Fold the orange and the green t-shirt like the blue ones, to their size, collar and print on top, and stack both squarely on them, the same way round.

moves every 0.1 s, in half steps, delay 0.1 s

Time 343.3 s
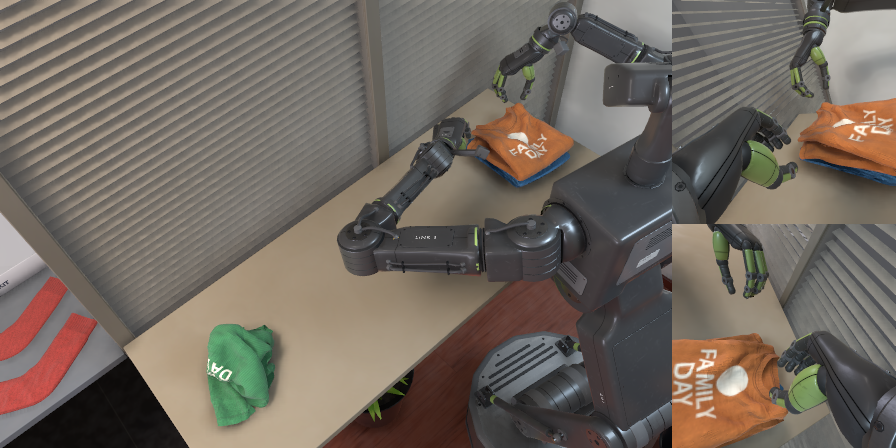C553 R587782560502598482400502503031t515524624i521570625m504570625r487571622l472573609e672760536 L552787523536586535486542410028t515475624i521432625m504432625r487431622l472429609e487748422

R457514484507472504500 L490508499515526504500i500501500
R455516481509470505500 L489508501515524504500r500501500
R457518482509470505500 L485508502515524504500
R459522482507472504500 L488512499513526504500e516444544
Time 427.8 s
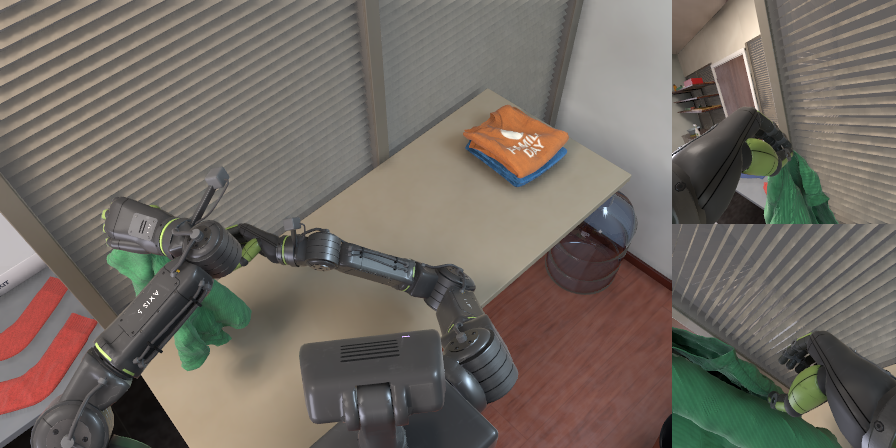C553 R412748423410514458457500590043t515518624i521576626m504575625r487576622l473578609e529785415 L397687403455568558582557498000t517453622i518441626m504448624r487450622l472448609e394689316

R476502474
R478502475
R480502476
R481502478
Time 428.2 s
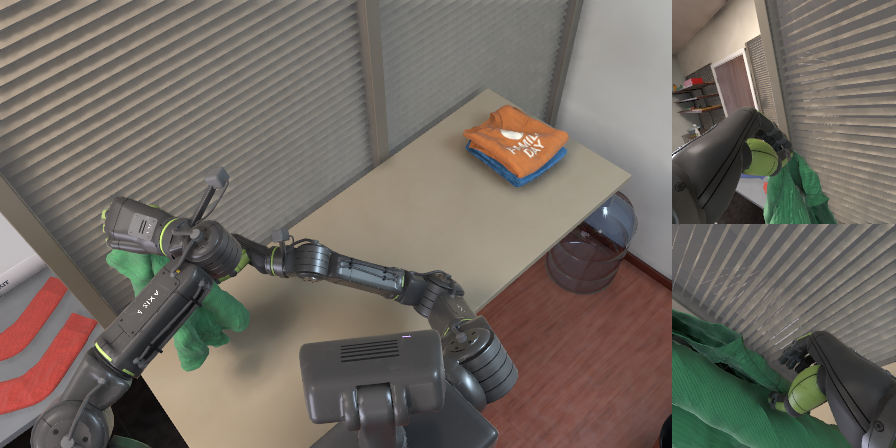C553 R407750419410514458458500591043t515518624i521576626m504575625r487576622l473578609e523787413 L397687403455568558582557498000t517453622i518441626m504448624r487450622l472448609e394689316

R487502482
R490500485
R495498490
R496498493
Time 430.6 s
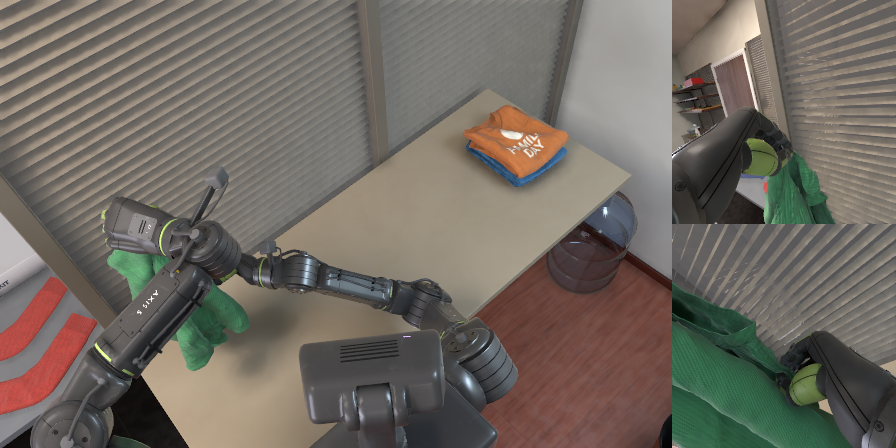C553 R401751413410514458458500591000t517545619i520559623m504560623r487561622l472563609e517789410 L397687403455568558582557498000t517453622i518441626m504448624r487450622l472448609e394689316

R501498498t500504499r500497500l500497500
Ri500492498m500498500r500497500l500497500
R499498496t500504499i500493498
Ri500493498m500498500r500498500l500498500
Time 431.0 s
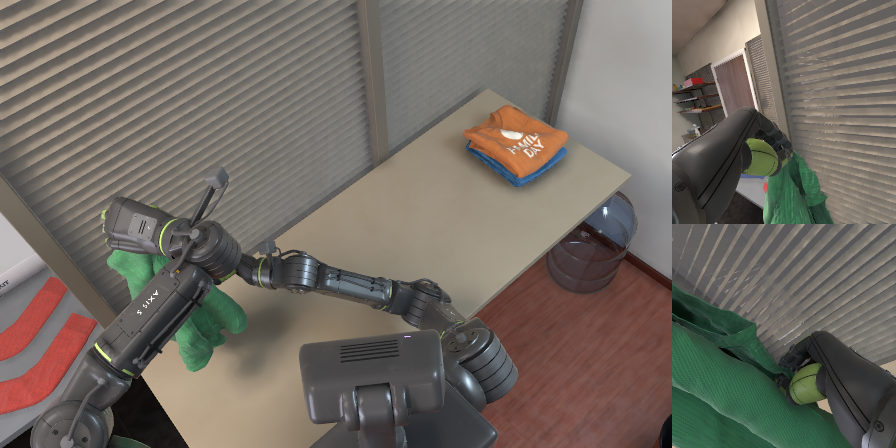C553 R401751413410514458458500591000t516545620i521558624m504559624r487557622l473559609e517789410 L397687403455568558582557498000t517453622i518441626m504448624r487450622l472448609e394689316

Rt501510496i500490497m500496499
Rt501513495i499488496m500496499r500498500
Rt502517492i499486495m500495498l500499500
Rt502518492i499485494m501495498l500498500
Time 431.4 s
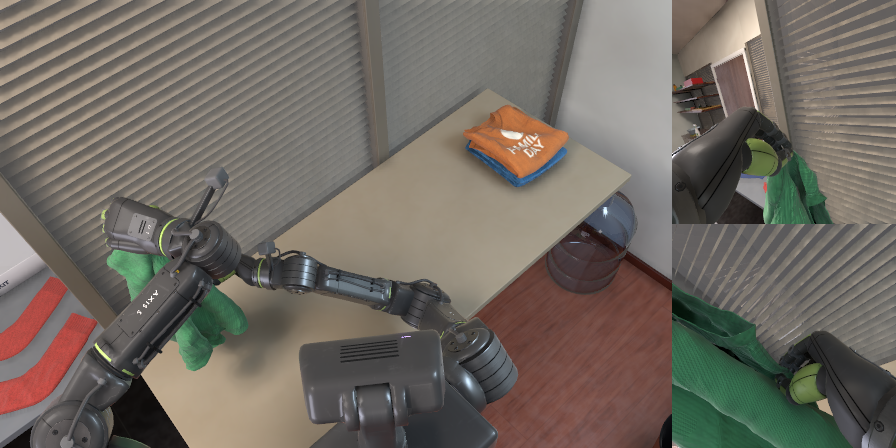C553 R400751413410514458458500591000t516544621i521558625m504558624r487556622l473557609e516789410 L397687403455568558582557498000t517453622i518441626m504448624r487450622l472448609e394689316

Rm501494498r500498499
Rt502518491i499484494
Rl500499500
Rt502518491m500494498r500499500l500499500
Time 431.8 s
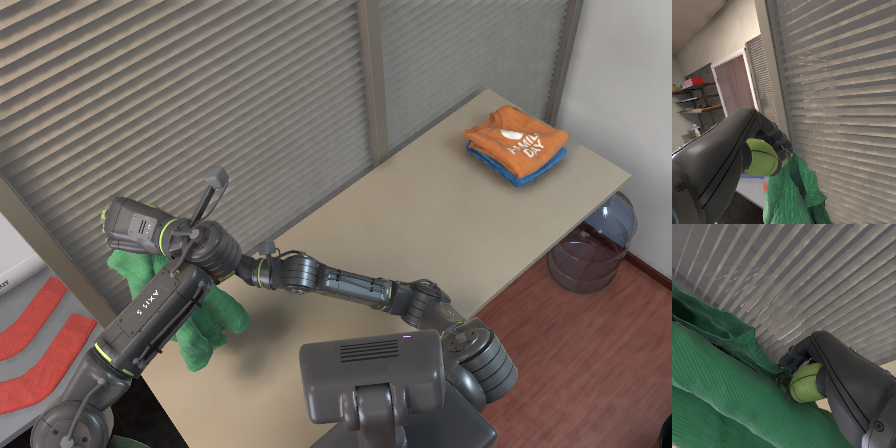C553 R400751413410514458458500591000t516546621i521558625m504556624r487553621l473555609e516789410 L397687403455568558582557498000t517453622i518441626m504448624r487450622l472448609e394689316

Ri499484493
Ri499483493r500499500l500499500
Rl500499500
Rt503518491l500499500
Rr500499500
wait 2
R502496501
R505494504502500499500 L499496496
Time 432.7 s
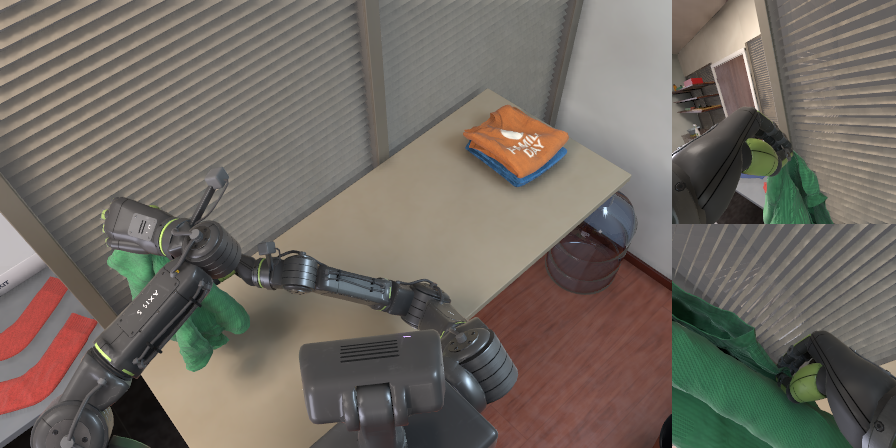C553 R400751413410514458458500591000t516546621i522557625m504555624r487551621l473553609e516789410 L397687403455568558582557498000t517453622i518441626m504448624r487450622l472448609e394689316

R507494506507500498500 L495496496500502500500
R508492509509500498500 L493496496499504502500e493500488
R511488512509502496500 L491498495499506502500
R515486515510502495500m500494497 L489496495499508502500
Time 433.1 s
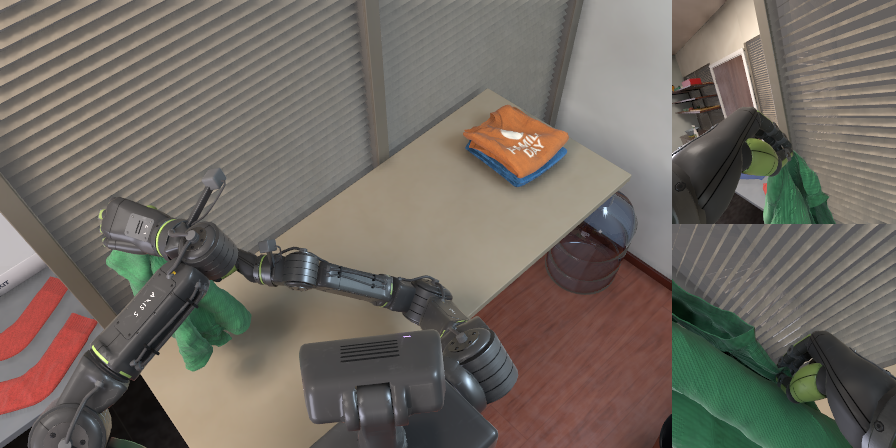C553 R401750414410516459458498591000t516546621i522557625m504555624r487551621l473553609e518788412 L396686403455568559582557497000t517453622i518441626m504448624r487450622l472448609e394689314

R516484517512502493500 L485496494499510504500
R517480521517502492500 L483496493499510504500
R520476524519504493500 L481498495499510504500
R523474529521504491500e518460530 L479500494499512504500
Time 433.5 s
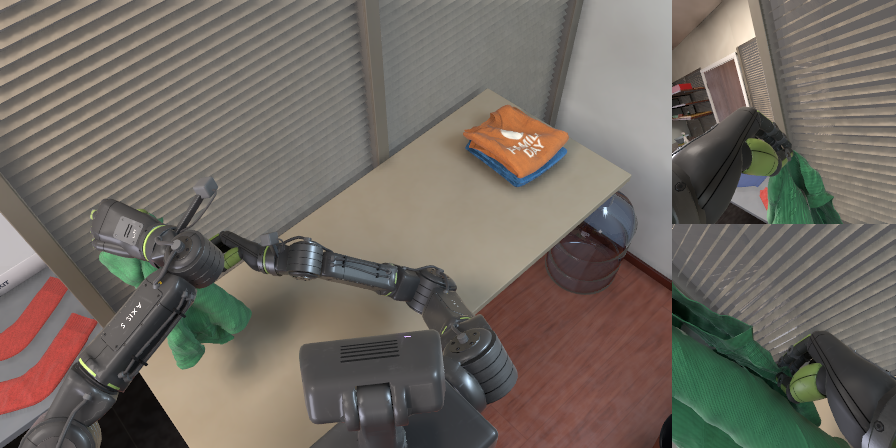C553 R405747419411525462459491591000t516546621i522557625m503555624r487551621l473553609e520783416 L393686403458567561580559490000t517453622i518441626m504448624r487450622l472448609e390691310

R523470529522504490500t503519491 L478502496497514503500
R523468529522504490500 L478502496497516503500
R523466529524502490500 L476502495499516504500
R522466531524502490500l500499500 L476504497498514506500
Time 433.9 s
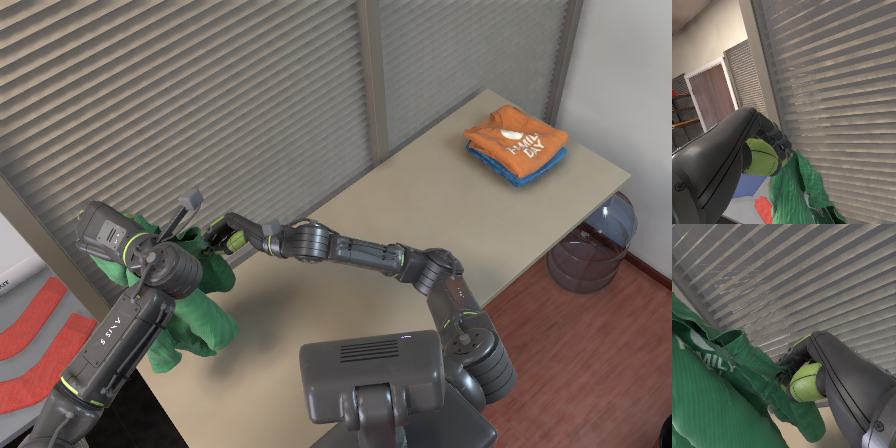C553 R410742426412537470461479590000t516547621i522557625m503555624r487551621l473553609e524775422 L388687403463568564577560481000t517453622i518441626m504448624r487450622l472448609e385694305

R521462529524504490500 L478506498496514505500
R521462527524504490500 L480508498497514503500
R521460527524504490500 L481510501499514504500
R520460526524504490500 L481510501498516506500
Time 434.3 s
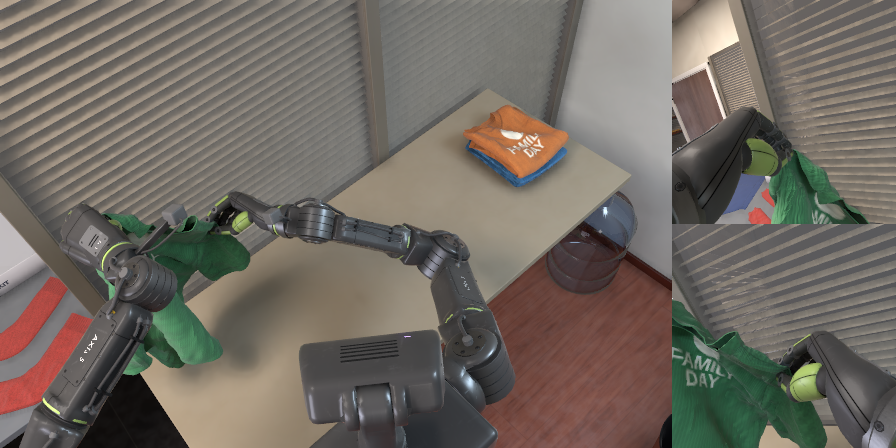C553 R414736432414547478461469586000t516547621i522557626m503555624r487551621l473553609e527766426 L383688403467568566573562473000t517453622i518441626m504448624r487450622l472448609e381699300

R518458524524504488500 L481510501496516505500e486516477
R516458523524504488500 L483512501497514503500
R516456523524504490500 L485512502499514504500
R515456521522504490500 L484516504499514504500
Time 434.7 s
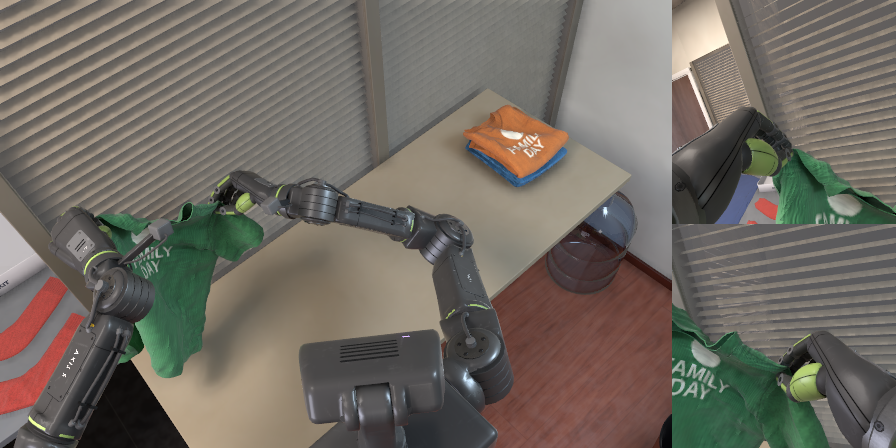C553 R418727439419558492460456580000t516547621i522557626m503555624r487551621l473552609e529757429 L379692404473568568567564462000t517453622i518441626m504448624r487450622l472448609e378702296

R513456520524504490500 L486516506496516505500
R513456518524504490500 L486516506496514505500
R513454518524504490500 L488516507499514504500
R512454516524504490500e497458503 L490516507499514504500
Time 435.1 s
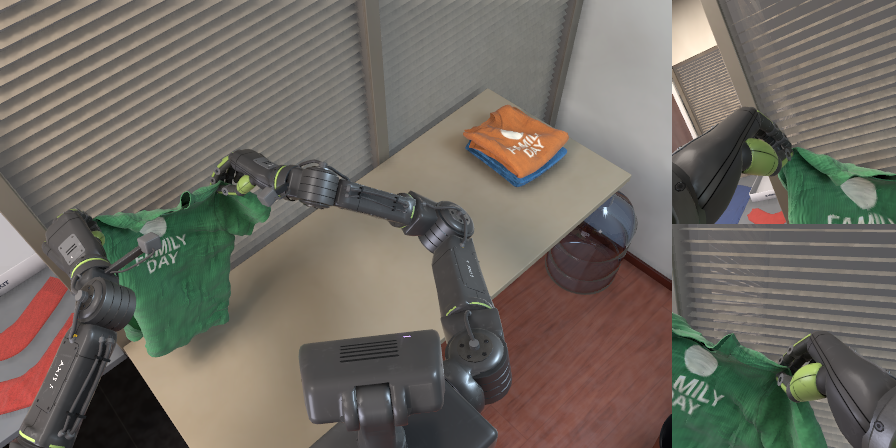C553 R421719444423564503458447574000t516547621i522557626m503555624r487551621l473552609e528748431 L376695405478569569561565455000t517453622i518441626m504448624r487450622l472448609e376707293

R508458515521504491500e497458503 L491514508499514504500
R507460512519504493500e494468500 L493514509497512503500
R507464512517502492500 L496514507497510503500
R504468507514502494500 L498510508499510504500
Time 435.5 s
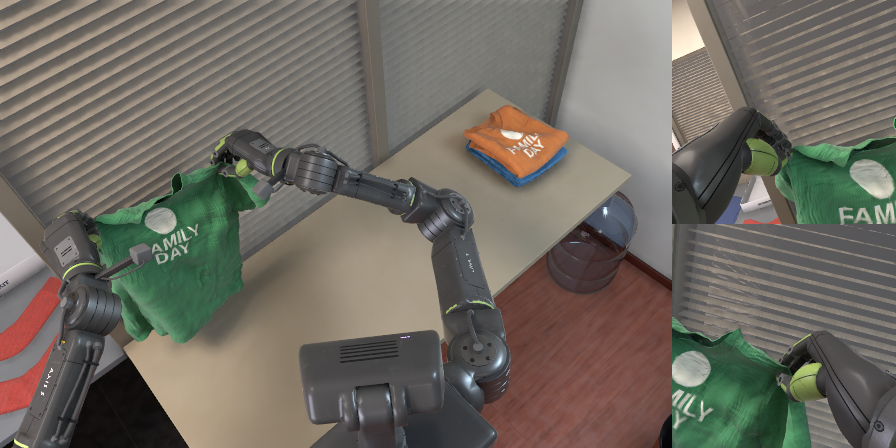C553 R423709449429568517456438565000t516547621i522557626m503555624r487551621l473552609e528740432 L373700408484569570554566447000t517453622i518441626m504448624r487450622l472448609e374710291

R505474505512502495500 L498510508499508502500
R503476503512502495500 L498508506499506502500
R503480503509502496500 L499506502499504502500
R502486501507500498500 L500504500499504502500
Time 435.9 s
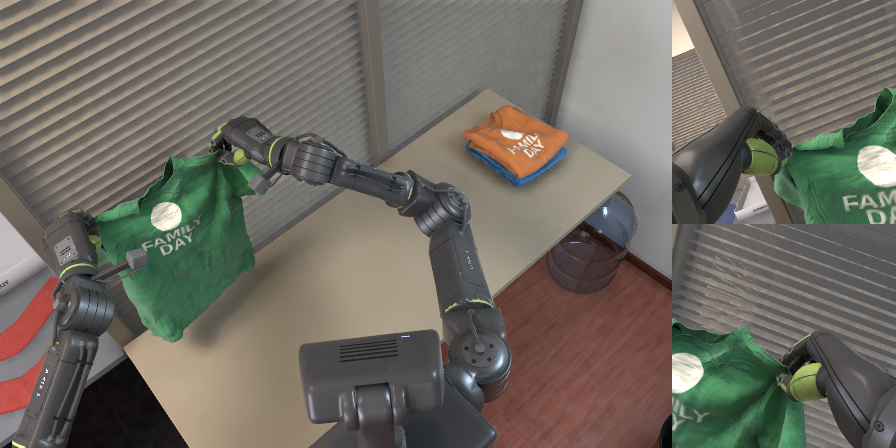C553 R424703451433570525454434560000t516547621i522557626m503555624r487551621l473552609e527736431 L373702410487570571549566443000t517452622i518441626m504448624r487450622l472448609e373712292

R502490501504500499500 L502500501
hold
hold
L502498499
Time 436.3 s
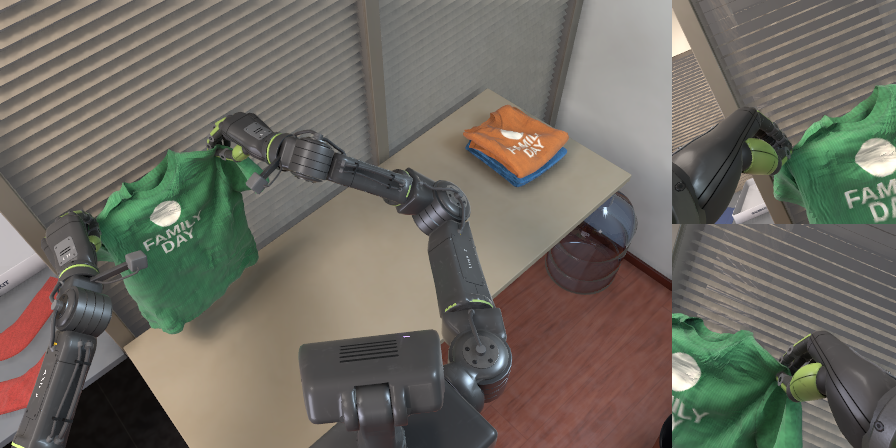C553 R424702452434570527453433558000t516547621i522557626m503555624r487551621l473552609e526734431 L372703411488570571547567442000t518450621i519441626m504448624r487450622l472448609e373712291

hold
hold
hold
hold
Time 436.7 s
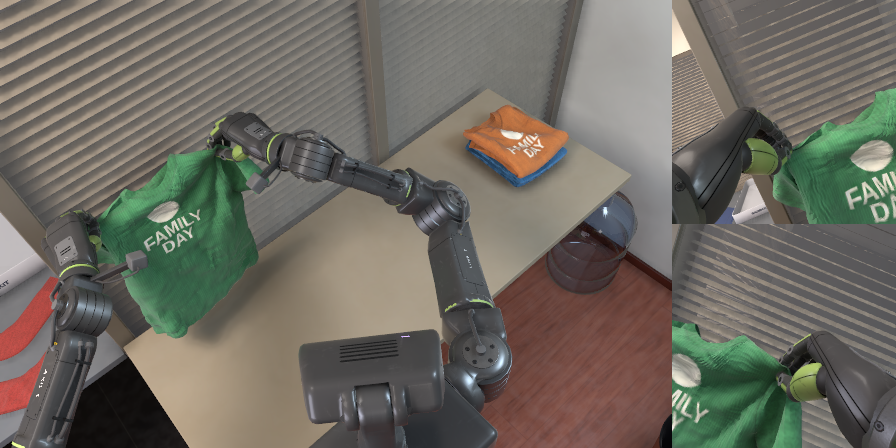C553 R424702452434570527453433558000t516547621i522557626m503555624r487551621l473552609e526734431 L372703411488570571547567442000t518450621i519441626m504448624r487450622l472448609e373713292

R505498497 L505498497
hold
hold
R502496499
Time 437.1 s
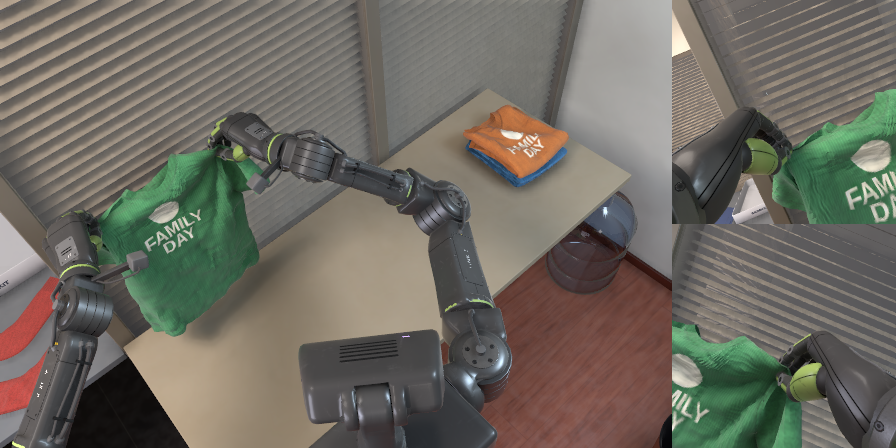C553 R424702452434570527453433558000t516547621i522557626m503555624r487551621l473552609e526735431 L373703411488570571547567442000t518450621i519441626m504448624r487450622l472448609e373713292

hold
hold
B498496500
B495489500
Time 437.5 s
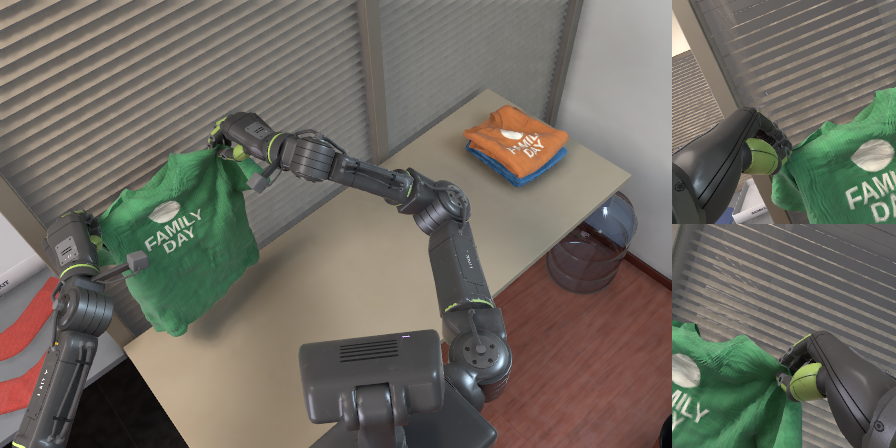C553 R425701452434570527453433558000t516547621i522557626m503555624r487551621l473552609e526734431 L373703411488570571547567442000t518450621i519441626m504448624r487450622l472448609e373713292

B490479500
B486470499
B481461499
B478454499
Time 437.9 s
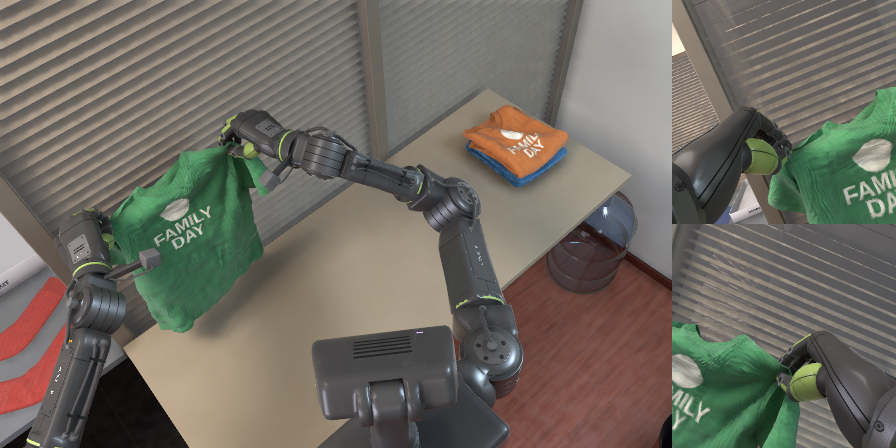C553 R432702453434570527453433558000t516547621i522557626m503555624r487551621l473552609e536735434 L380704412488570571548566443000t518450621i519441626m504448624r487450622l472448609e382712294

R504498499500500500500 B475448499
B474444499
B472441499
B471440499
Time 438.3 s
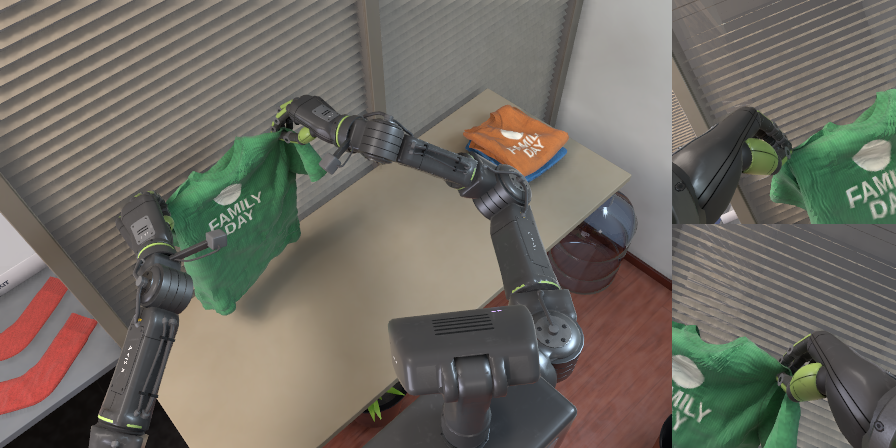C553 R457701460434570527453433558000t516547621i522557626m503555624r487551621l473552609e559734439 L406703419488570571547567442000t518450621i519441626m504448624r487450622l472448609e405712300

R504498499 B471440499
B472441499
B473443499
B474447499
